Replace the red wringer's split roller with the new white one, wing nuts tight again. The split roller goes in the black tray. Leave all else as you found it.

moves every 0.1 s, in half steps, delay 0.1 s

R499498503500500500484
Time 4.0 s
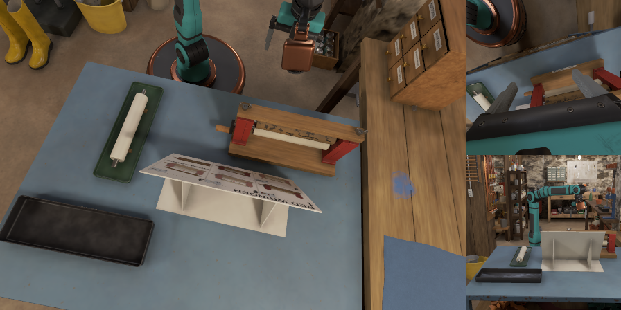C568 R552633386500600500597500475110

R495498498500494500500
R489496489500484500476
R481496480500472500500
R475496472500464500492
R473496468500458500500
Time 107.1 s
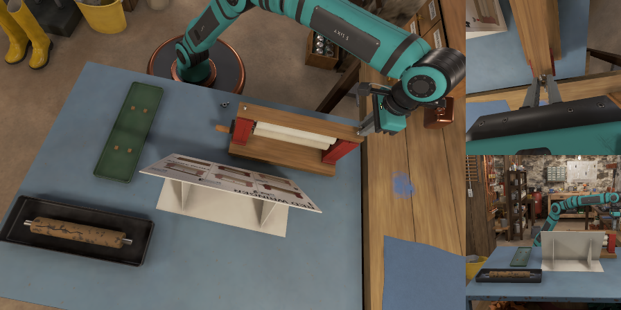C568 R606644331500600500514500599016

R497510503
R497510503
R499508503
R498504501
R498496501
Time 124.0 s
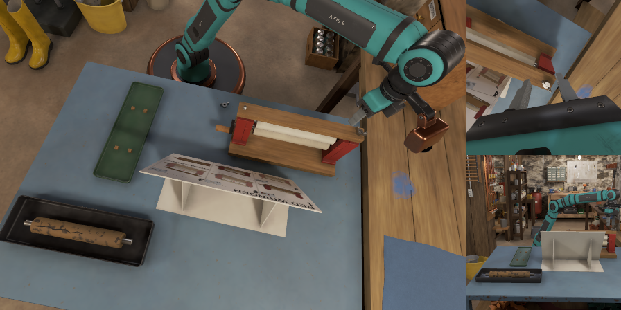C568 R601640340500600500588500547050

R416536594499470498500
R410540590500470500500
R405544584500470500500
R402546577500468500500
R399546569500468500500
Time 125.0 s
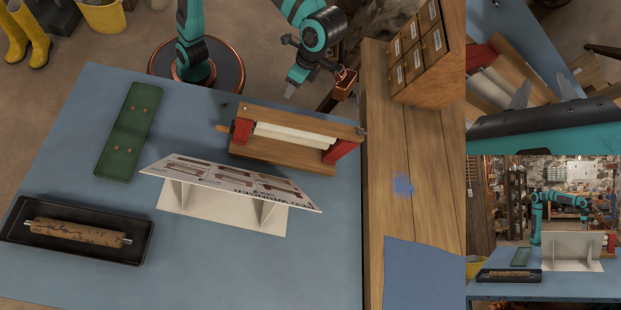C568 R561660374501600500556500583053

R383550532500468500500
R383550526501468502500
R380552519501468502500
R381550512499470503500
R382548505500470500500
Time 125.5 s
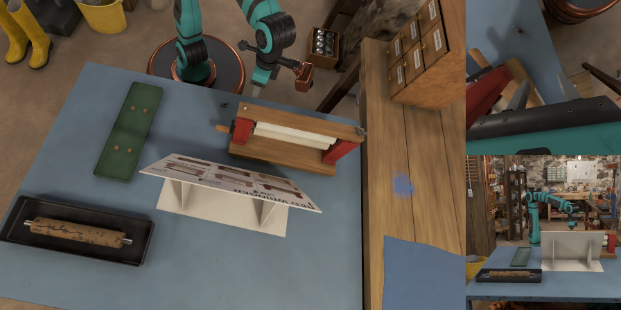C568 R535672380500600500534500594056

R388544498500472500500
R406536494500476500500
R431526492499482503500
R461512495
hold
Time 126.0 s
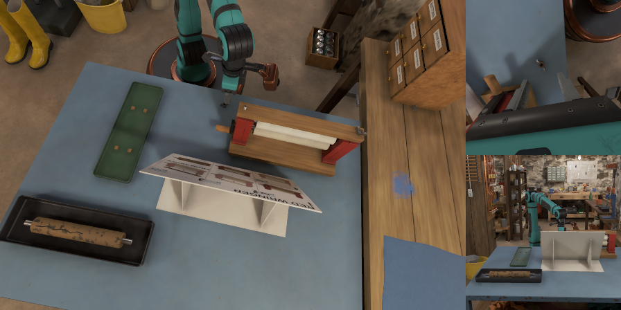C568 R513681380501600500514500599056

hold
hold
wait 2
R501498502
R501500502
hold
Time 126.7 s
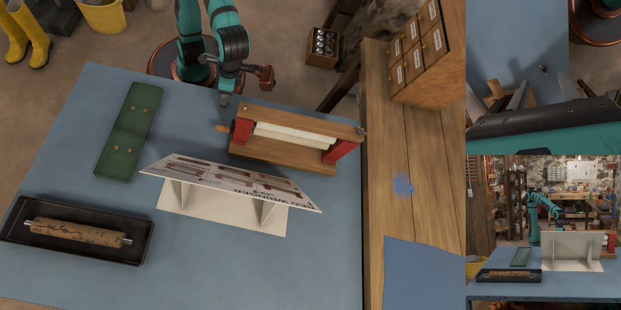C568 R511682380500600500513500599056

hold
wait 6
R501504502500490500488
R501514502500480500482
R500524504500470500500
R500530504500464500500
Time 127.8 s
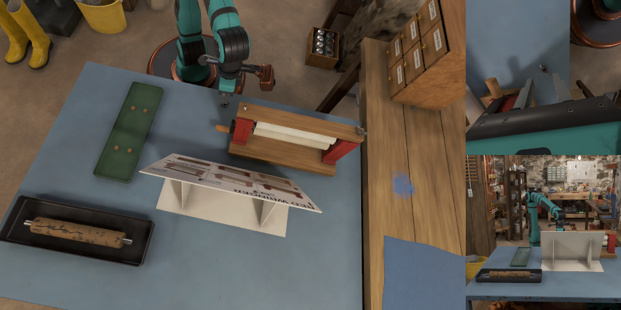C568 R511683380500600500508500600038

R500530504500462500500
R500530504500466500500
R499534503500476500500
R499540503500486500500
R499544503
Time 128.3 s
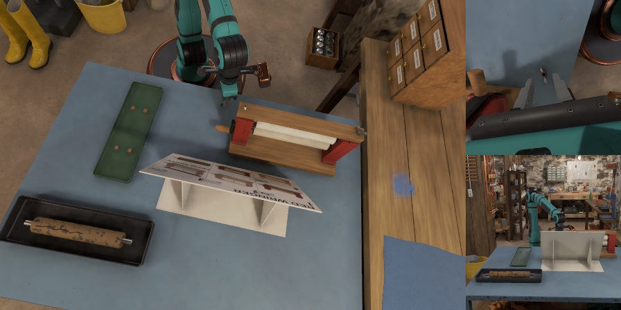C568 R511690380500600500482500598038

R499540503
R499524503
hold
hold
R501498502499500498462
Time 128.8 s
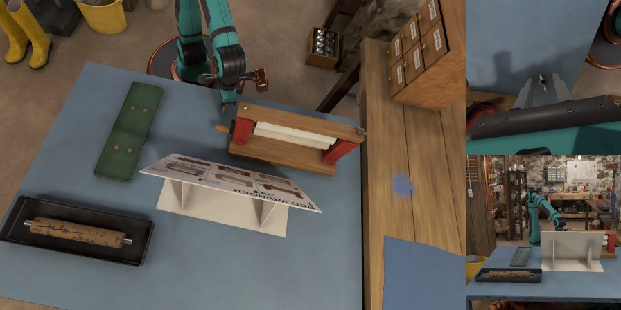C568 R511698380500600500480500598038

hold
hold
hold
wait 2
R498470501
R498440501
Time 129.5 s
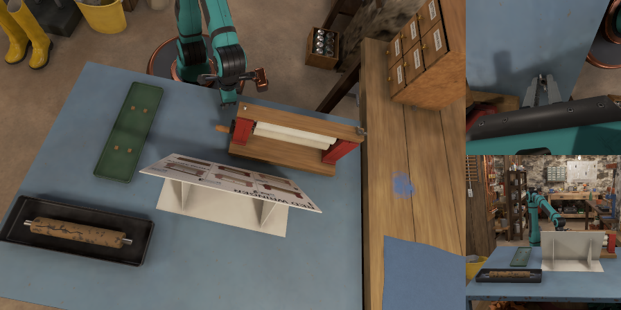C568 R511698380500600500480500598016

R500404496
R503386488
R509372475
R514368466
R518370455
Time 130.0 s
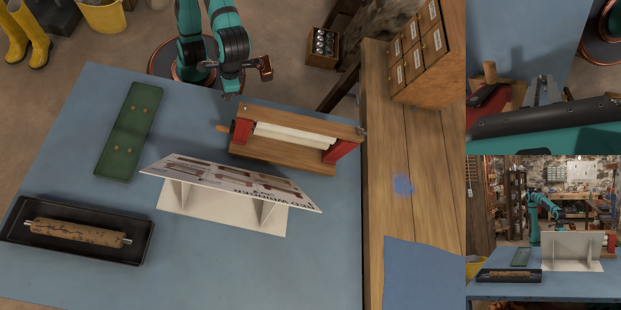C568 R512679378501600500480501598016

R520374446
R523378438
R525380431
R529386425
R530396418
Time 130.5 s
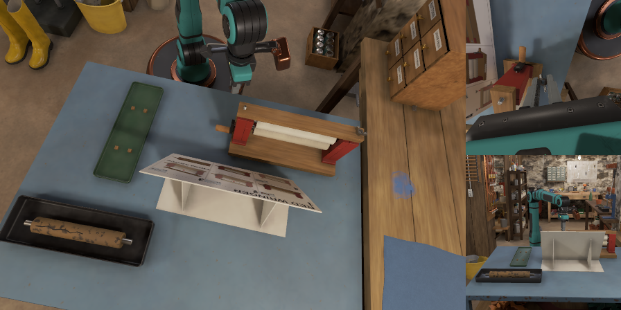C568 R516651366501600500480500598016

R531418419
R527444425
R520482446
R511512469
R504520490
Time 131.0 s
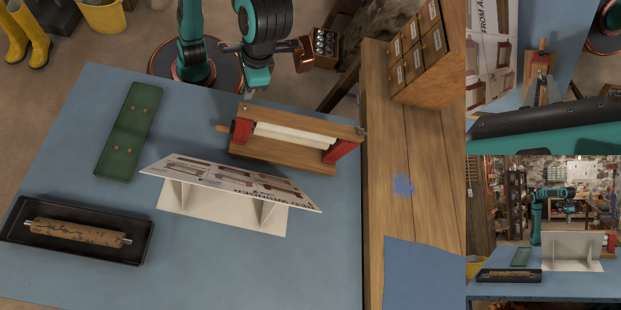C568 R522635349500600500480500598016

hold
hold
R498500501
hold
hold
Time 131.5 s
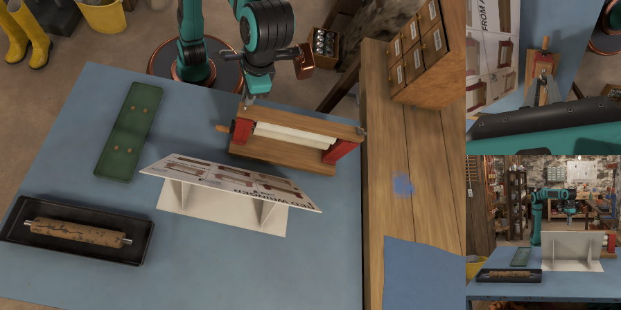C568 R523638347500600500480500598016

hold
hold
R499496503
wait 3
R499500503
R499504503
R499508503
R499510503
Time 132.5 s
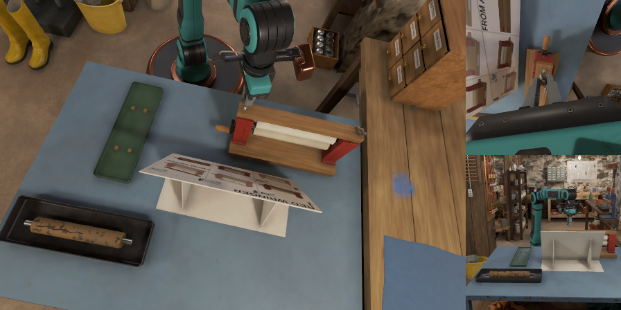C568 R523639347500600500480500598016

R499512503
R499512503
R499512503
R499510503
R499510503
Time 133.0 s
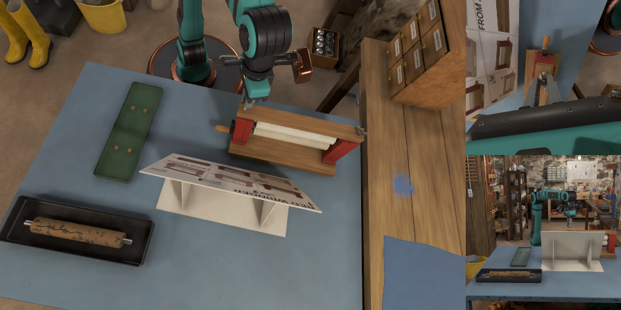C568 R523642347500600500480500598016

R499510503
R497512503
R497512503
R499510503
R499510503
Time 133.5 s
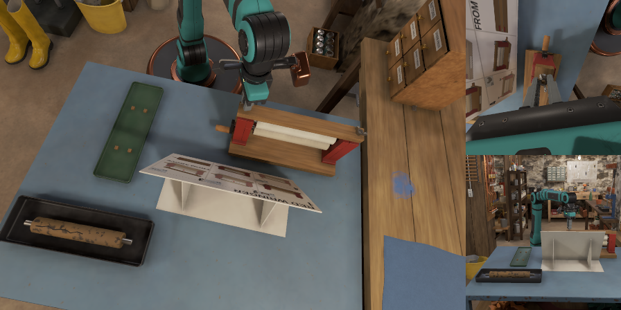C568 R523645347500600500480500598016

R499510503
R499510503
hold
R499498503500500500500
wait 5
R501498502500546500500
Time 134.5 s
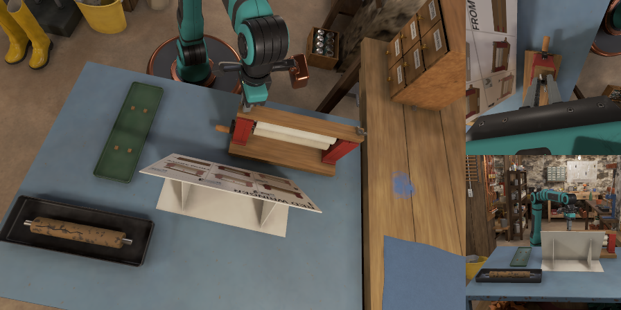C568 R523647347500600500480500598016

R501498502500592500500
R501498502500626500500
R501498502500634500500
R501498502499638498500
R501498502497638499500
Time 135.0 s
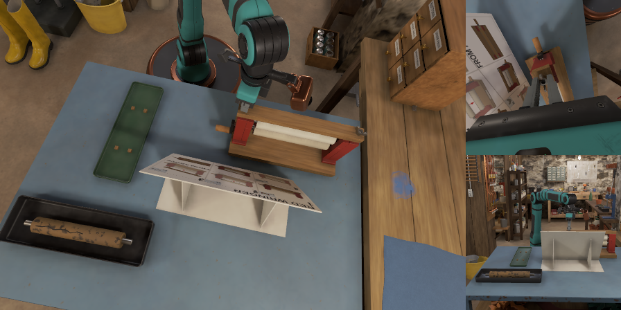C568 R523647347500600501542500591016

R501498502498638501500
R501498502500630500500
R501498502500590500500
R501498502498546501500
hold
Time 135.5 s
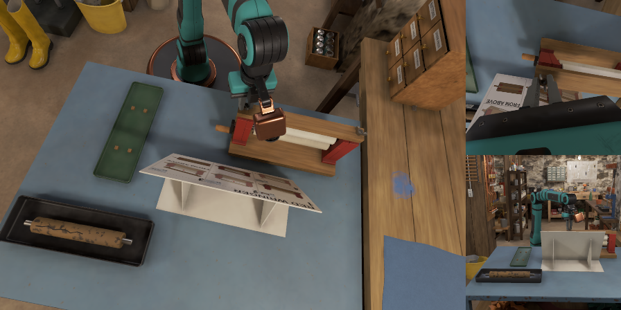C568 R523647347500600501599500516016

hold
hold
R499498503
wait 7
R499498503500500500534
hold
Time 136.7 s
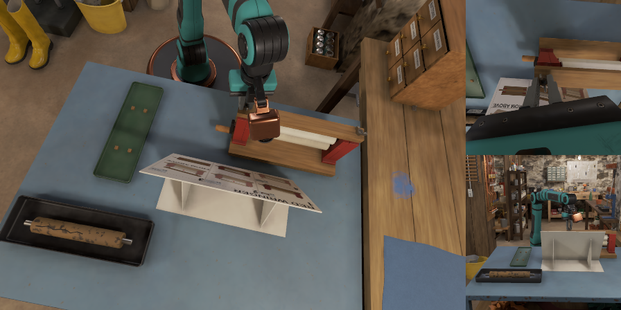C568 R523647347500600500599500510016

hold
hold
hold
R499490503
R499482503
R493480490
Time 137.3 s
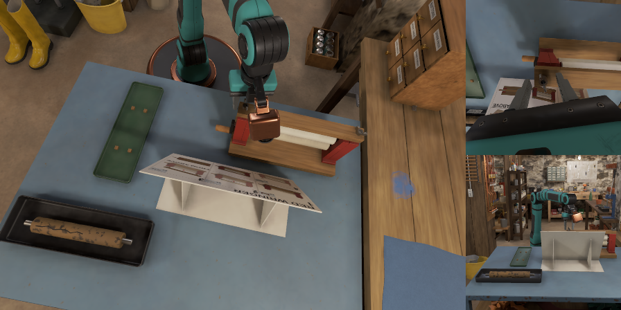C568 R523647347500600500599500510050

R484486472
R481494467
R486498478
hold
hold
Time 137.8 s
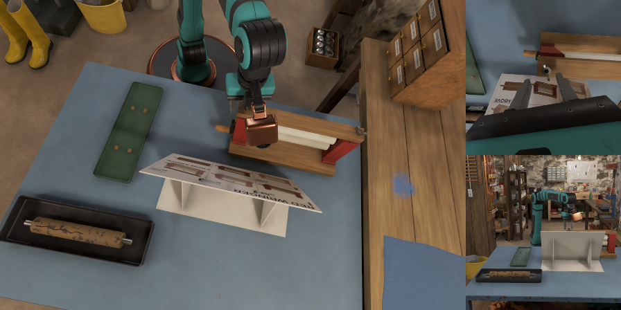C568 R521645342500600500599500510050

hold
R496498502500498500500
R481498491500490500500
R464498483500482500500
R451498488499476498500
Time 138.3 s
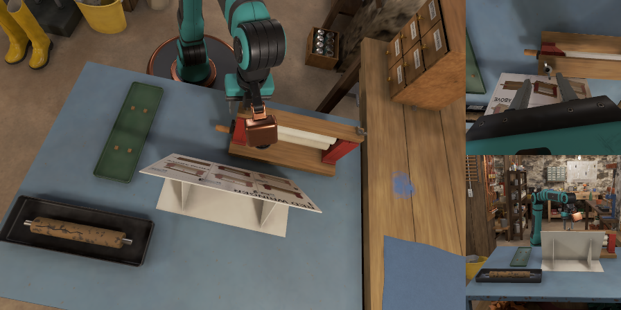C568 R520645342500600500599500512050

R450498506499474498500
R459496526498474501500
R473496540498474501500
R492498547501474502500
R508498549500472500500
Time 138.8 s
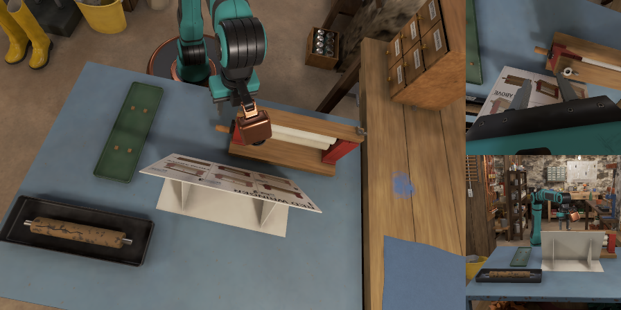C568 R511645343500600500595500530050

R529498538500472500500
R546498522500472500500
R552498495500474500500
R547498473500474500500
R538498456502474499500
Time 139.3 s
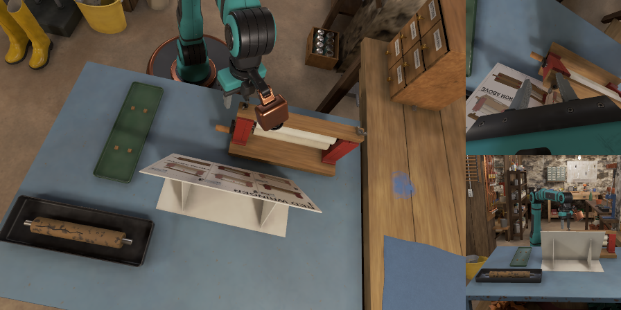C568 R517645349500600500587500549049

R528500449502474499500
R507498445500474500500
R483498451499474498500
R461496471499474498500
R452498490499474498500
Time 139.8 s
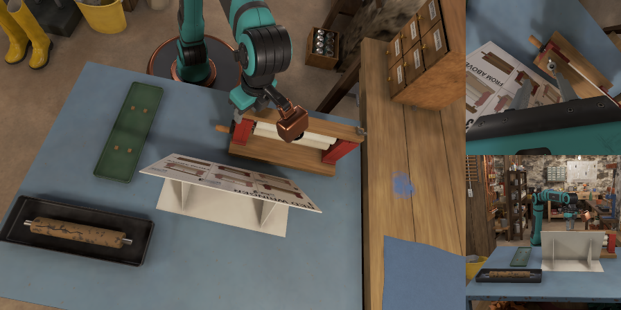C568 R522645338500600500575500566050

R453498511498474501500
R457496527498472501500
R475496539498472501500
R493498549500472500500
R518498547500474500500
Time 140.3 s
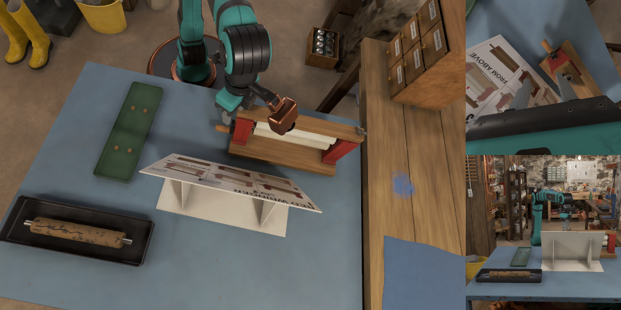C568 R513645340500600500560500580049

R538498538500474500500
R551498517500474500500
R556498498502474499500
R553498477502474499500
R548498464502474499500
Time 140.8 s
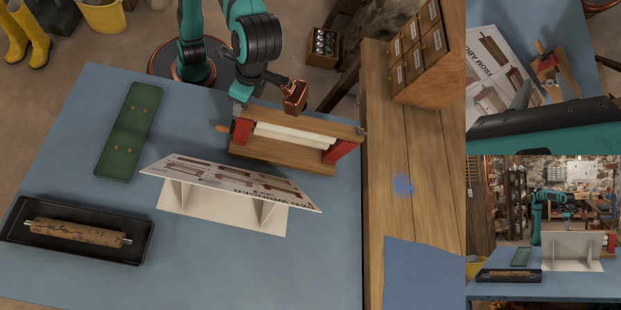C568 R521645345500600500542501591050

R526498454500474500500
R505498450500474500500
R476498460500474500500
R462498477499472498500
R450498495499472498500
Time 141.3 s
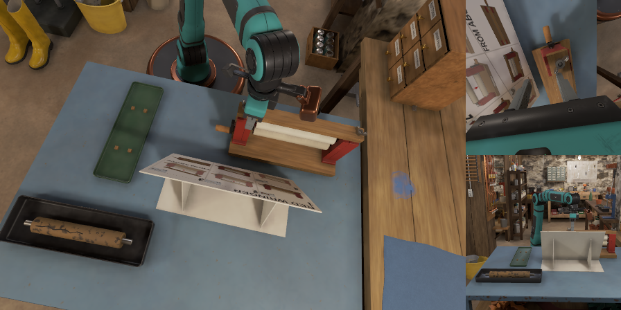C568 R526645336500600500523500597050

R450496510500474500500
R462498527498474501500
R479498544498474501500
R503496553500474500500
R524496551501474502500
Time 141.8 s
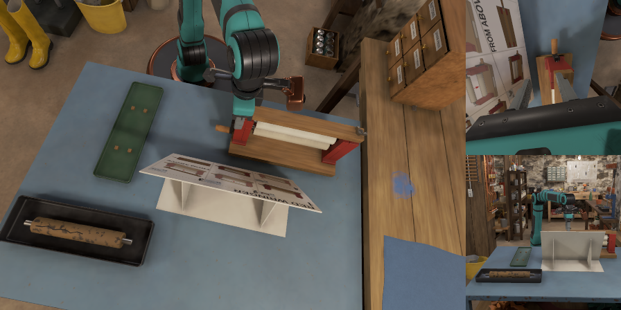C568 R517646338500600500503500600049

R540496537501472502500
R553498523500472500500
R558500504502474499500
R555500487502474499500
R541500468502474499500
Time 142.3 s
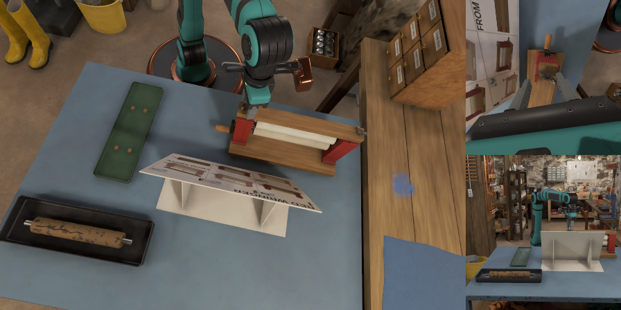C568 R526645345500600500482500598050

R522496456499474498500
R496498456499474498500
R474498465499474498500
R456498479500474500500
R450496491500474500500
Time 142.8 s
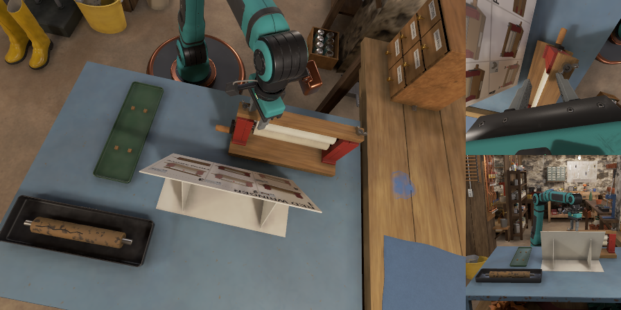C568 R530646337500600500462500593050

R453496511498472501500
R462496534498472501500
R483498553498474501500
R505496557500474500500
R527498554501474502500
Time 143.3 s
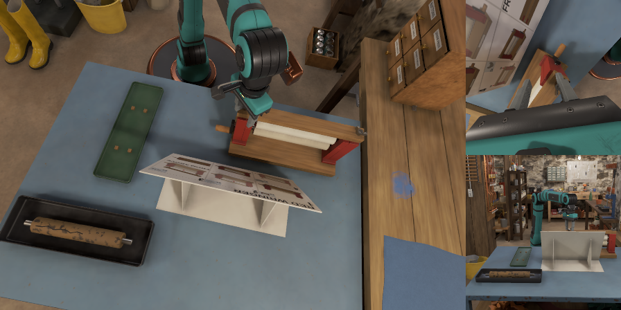C568 R522646339500600500444501583049

R539498546501474502500
R549498529500474500500
R549498512502474499500
R515500500
R478504499
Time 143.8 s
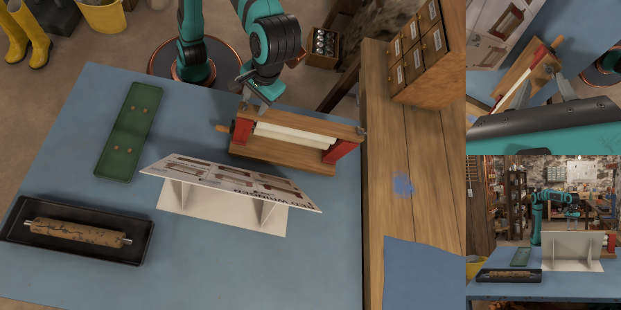C568 R530646347500600500429500570050

R452508501499498498500
R451510503
R467510503
hold
hold
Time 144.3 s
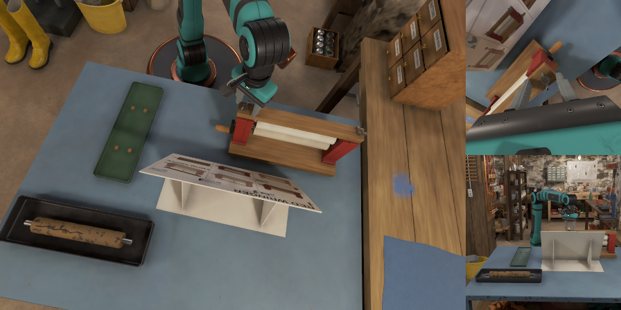C568 R524648347500600500426500567050

R499496503
hold
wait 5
R499496503500500500460
R499496503500500500460
R499498503500500500460
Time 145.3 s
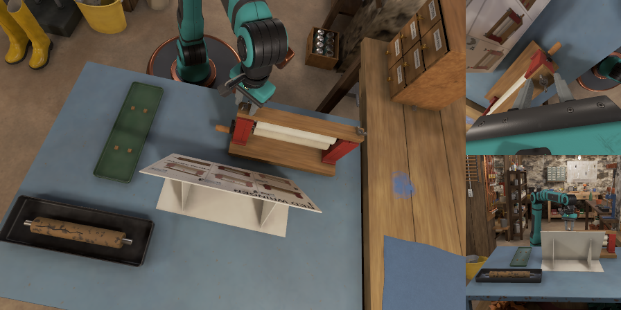C568 R523648347500600500426500567031

R499498503500500500480
hold
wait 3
R498498501500530500500
R498498501500558500500
R498498501500580500500
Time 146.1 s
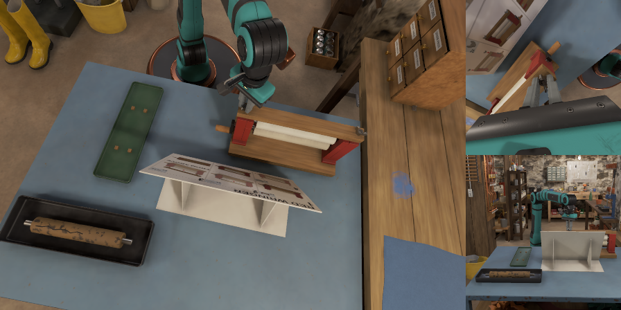C568 R523648347500600500432500574016

R498498501500584500500
R501498502500586500500
R501498502498586501500
R499498503498586501500
R499498503498586501500
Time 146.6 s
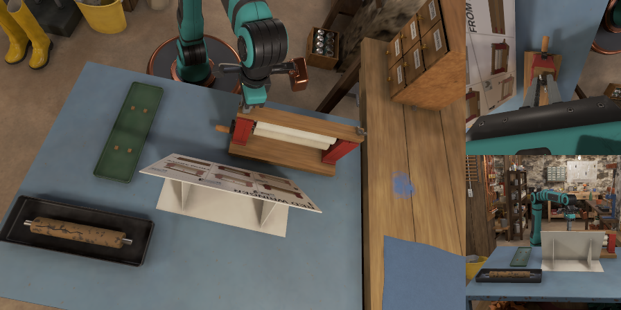C568 R523648347500600500489500599016

R498498501499586498500
R498498501499586498500
R498498501500586500500
R499498503498586501500
R499498503498586501500
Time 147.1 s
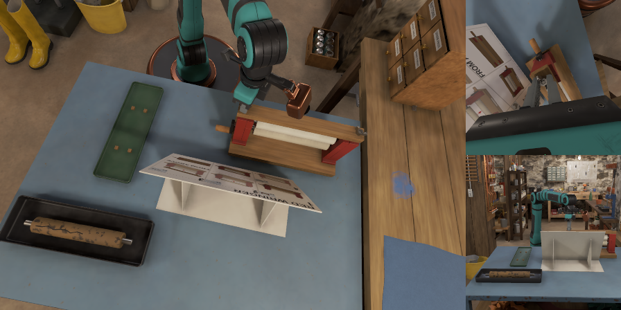C568 R523648347500600501552499585015

R499498503498584501500
R499498503500568500500
R499498503500550500500
R499498503500498500500
hold
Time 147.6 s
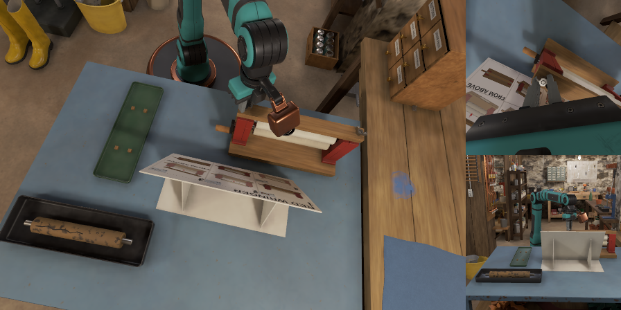C568 R523648347500600500586500550015

hold
hold
hold
R499498503500500500531
hold
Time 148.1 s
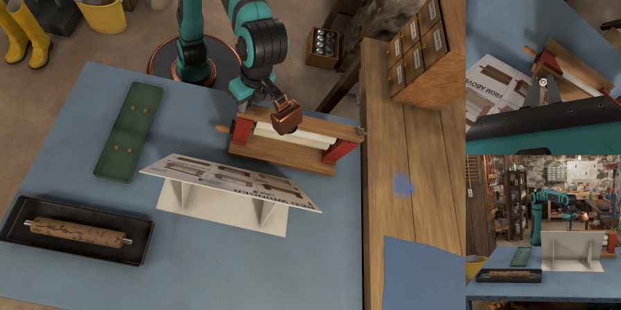C568 R523648347500600500582500557017

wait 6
R497496503
hold
hold
hold
R497476503
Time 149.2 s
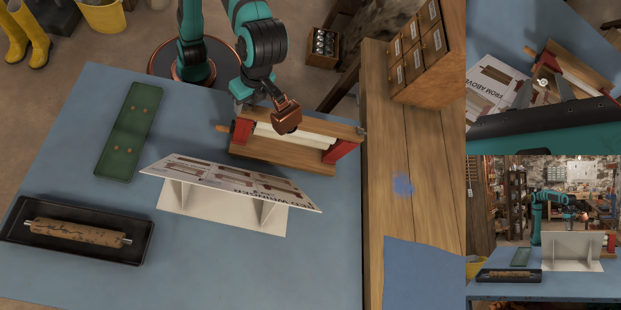C568 R523648347500600500582500557046

R498454505499500498513
R496438510
R493434520500500500531
R487430540500500500500
R481428562
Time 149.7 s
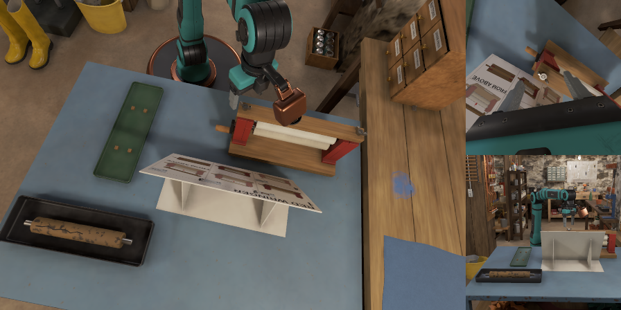C568 R522638349500600500582500557078

R475430578
R474436581
R478450566
R483462551500500500503
R490480528
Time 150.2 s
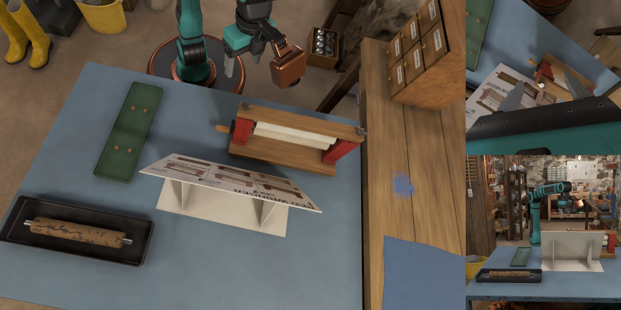C568 R518625364500600500582500557079

R494490516
R498496505
hold
hold
hold
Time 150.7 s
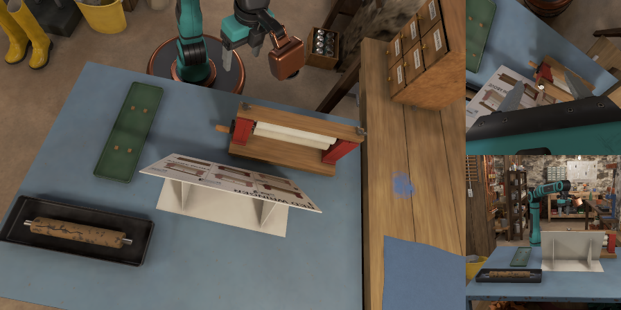C568 R517623366500600500582500557081

hold
hold
hold
hold
